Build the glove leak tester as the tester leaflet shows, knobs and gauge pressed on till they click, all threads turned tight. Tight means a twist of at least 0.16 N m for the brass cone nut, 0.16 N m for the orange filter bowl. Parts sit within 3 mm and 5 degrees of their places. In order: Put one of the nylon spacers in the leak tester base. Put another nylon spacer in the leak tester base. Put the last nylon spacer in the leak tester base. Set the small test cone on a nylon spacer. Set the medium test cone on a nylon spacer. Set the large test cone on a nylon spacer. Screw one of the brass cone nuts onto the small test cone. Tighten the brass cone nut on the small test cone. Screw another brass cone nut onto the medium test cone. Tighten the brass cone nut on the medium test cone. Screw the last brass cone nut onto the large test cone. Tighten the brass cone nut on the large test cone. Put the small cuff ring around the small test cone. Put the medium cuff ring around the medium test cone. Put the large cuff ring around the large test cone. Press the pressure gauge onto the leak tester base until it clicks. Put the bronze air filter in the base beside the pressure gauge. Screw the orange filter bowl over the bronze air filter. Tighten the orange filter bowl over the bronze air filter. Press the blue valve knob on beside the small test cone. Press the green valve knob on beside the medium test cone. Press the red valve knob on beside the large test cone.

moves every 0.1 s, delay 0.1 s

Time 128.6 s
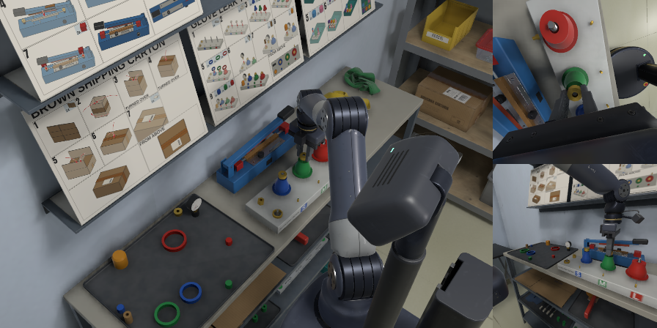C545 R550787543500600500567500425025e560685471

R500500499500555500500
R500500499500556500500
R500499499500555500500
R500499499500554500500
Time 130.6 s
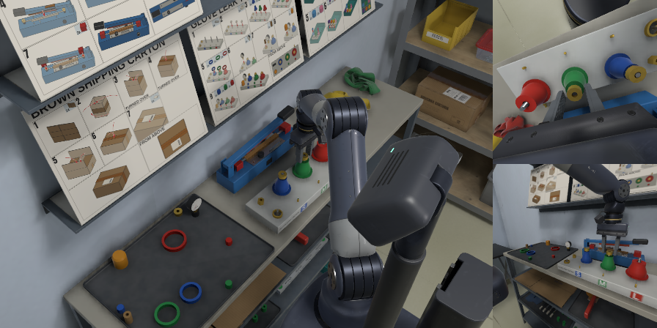C545 R550787543500600500431500428039e559685471

R500499499500445500500
R501499499500445501500
R501499500500444501500
R500500500500446500500
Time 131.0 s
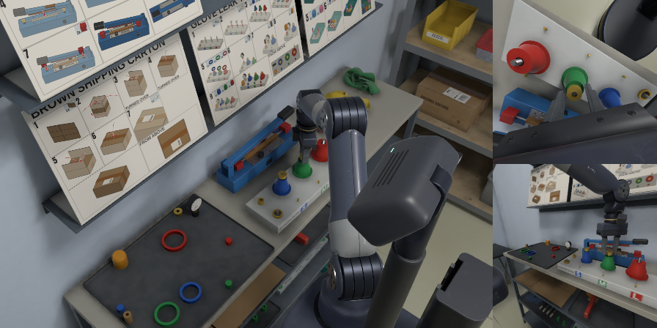C545 R550787543500600500517500402039e560685471

R500500499500445500500
R500499499500445500500
R500499499500445500500
R500499499500444500500
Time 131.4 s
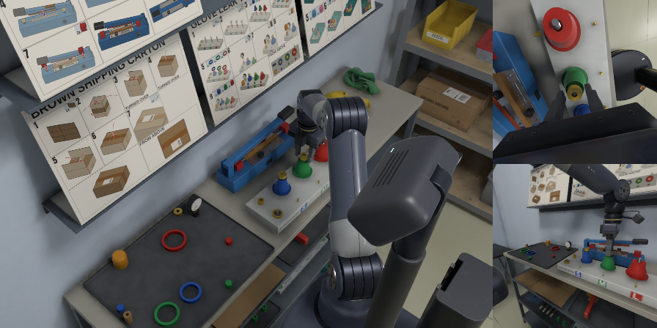C545 R550787543500600500584500446039e560685471

R500500499500445500500
R501500499500445500500
R500499499500445500500
R500499500500445500500
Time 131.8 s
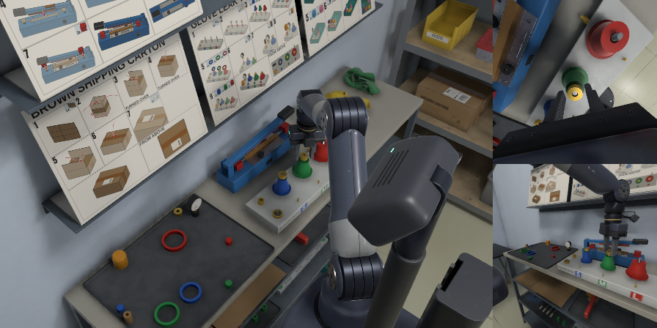C545 R550787543500600500597500526039e560685471

R500499500500446500500
R501500499500445500500
R501499499500445500500
R500499499500444500500
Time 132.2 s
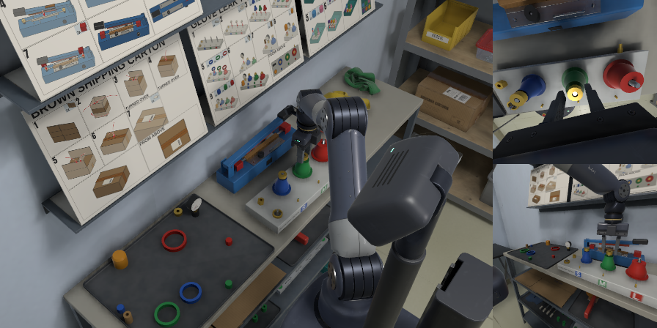C545 R550787543500600500546500589039e559685471

R500499499500444500500
R500500499500444500500
R500500499500445501500
R500499499500446501500
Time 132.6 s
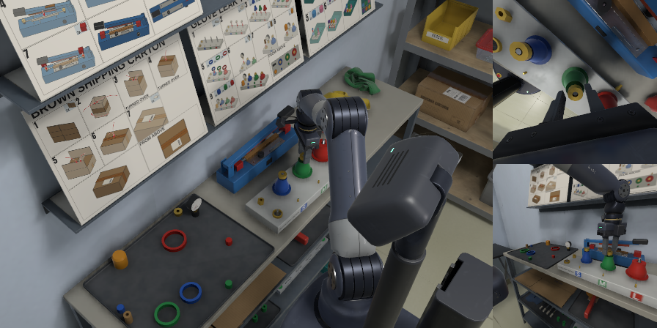C545 R550787543500600500465500593039e559685471

R501499500500455500500
R500499500500466500500
R500500499500481500500
hold
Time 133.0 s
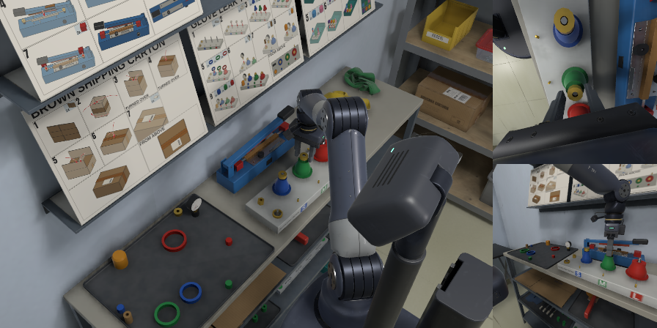C545 R550787543500600500416500554039e560686471

hold
R500499499500500500477
hold
hold
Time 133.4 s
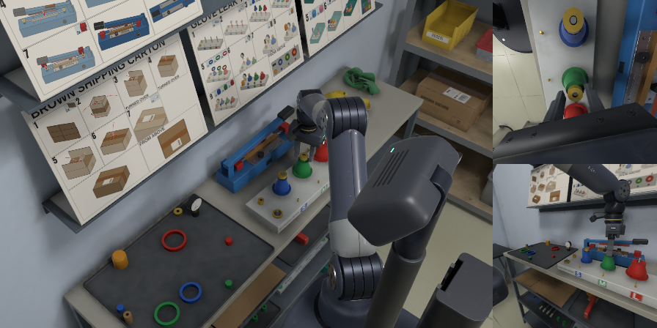C545 R550787543500600500411500545036e560686471

hold
hold
hold
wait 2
R501499500500514500500
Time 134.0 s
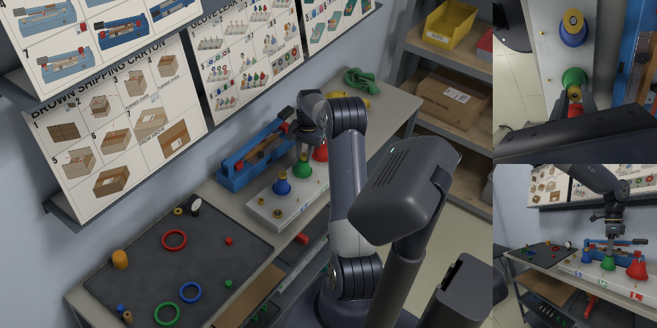C545 R550787543500600500411500545025e559685471

R501499500500529500500
R501499500501541500500
R501499499500550500500
R501499499500555499500
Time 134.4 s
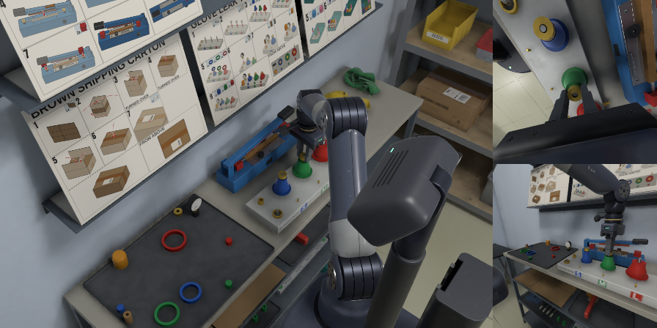C545 R550787543500600500442500581025e560685471

R501499499500555499500
R501499499500555500500
R501499499500554499500
R501499499500556499500
